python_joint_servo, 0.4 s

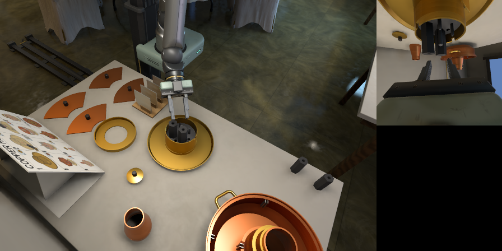R joints 38 21 -15 139 -14 -40 11, 380 -391 861, 61 -60 -51, 70 72 -1, 39. Torso joints 408. Base. Camera 660 -803 1456, -31 53 -79, 82 57 6
arm.servo_j([0.659, 0.369, -0.262, 2.434, -0.243, -0.704, 0.186])
arm.gripper.move(0.039)
torso.move(0.408)
base.move(0.000, 0.000, 0.000)

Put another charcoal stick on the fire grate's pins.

arm.servo_j([0.434, 0.455, -0.231, 2.264, 0.049, -0.603, 0.078])
arm.gripper.move(0.054)
